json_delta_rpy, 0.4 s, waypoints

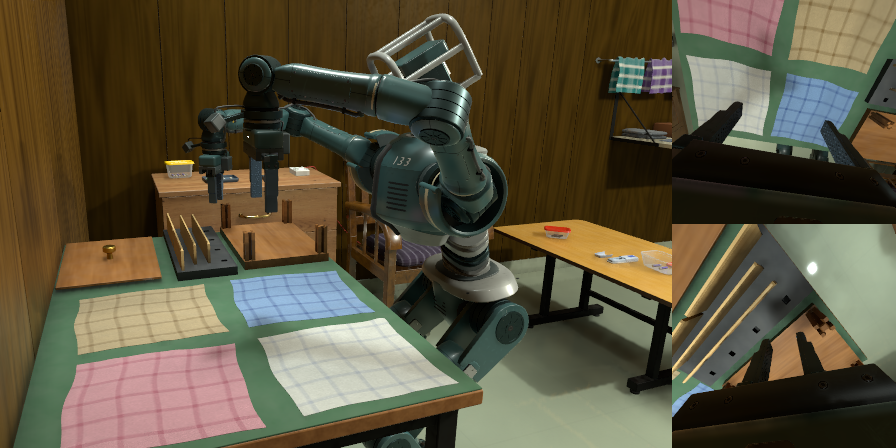R 491 -324 125, -1 -1 -100, -48 -88 1, 34. L 483 251 246, 0 0 -100, 0 -100 0, 110. Base. Camera 684 1186 458, -33 -91 -26, -94 33 2

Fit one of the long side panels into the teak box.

{"right": {"position": {"x": 13.8, "y": 24.4, "z": -1.8}, "rotation": {"roll": 0.2, "pitch": -0.4, "yaw": -13.5}}, "left": {"position": {"x": 0.0, "y": 0.1, "z": 0.0}}, "base": {"forward": 0.0, "left": 0.1, "turn_left": 0.0}}
